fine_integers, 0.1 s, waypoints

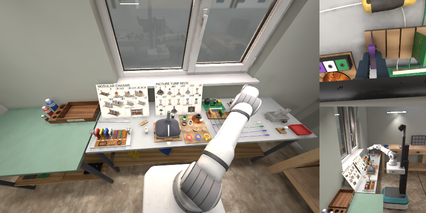R 587 -529 73, 0 -4 -100, 5 100 -3, 11. Base. Camera 4 146 771, 69 -4 -72, -5 -100 0
58735,-52916,7333,803,31366,-548,1086,0,0,0

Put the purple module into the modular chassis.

58718,-53253,8718,792,31360,-195,0,0,-1,0
